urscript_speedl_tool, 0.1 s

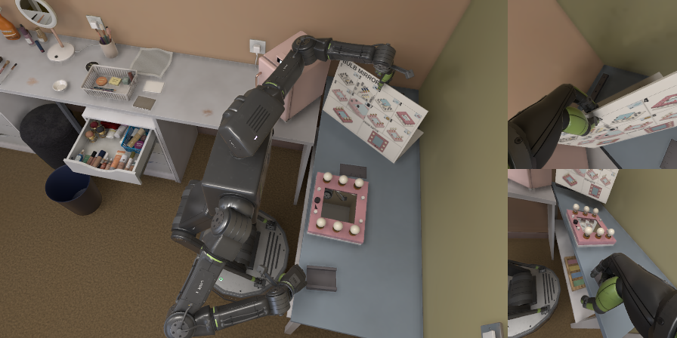R 121 1321 305, -14 96 23, 80 -3 61, 26, tips 15 18 124, 15 75 126, 6 43 74, -10 40 66, -21 39 59. L 507 1078 988, -7 100 -7, -63 -9 -77, 0, tips 14 -40 123, 26 -50 125, 8 -53 125, -10 -44 56, -22 -41 51. Base. Camera 1441, 0 87 49, 100 0 0

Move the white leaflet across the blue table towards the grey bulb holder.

speedl(in_tool([0.000, 0.000, 0.000, 0.00, 0.00, 0.00]), a=5) # right
rq_move(185) # right
set_thumb([0.000, 0.000, 0.000]) # right
set_index([0.000, 0.000, 0.000]) # right
set_middle([0.000, 0.000, 0.000]) # right
set_ring([0.000, 0.000, 0.000]) # right
set_little([0.000, 0.000, 0.000]) # right
speedl(in_tool([0.009, -0.023, 0.042, -0.04, 0.03, 0.00]), a=5) # left
rq_move(255) # left
set_thumb([0.000, 0.000, 0.000]) # left
set_index([0.000, 0.000, 0.000]) # left
set_middle([-0.002, -0.015, 0.009]) # left
set_ring([0.000, 0.000, 0.000]) # left
set_little([0.000, 0.000, 0.000]) # left
set_base([0.000, 0.000, 0.00])
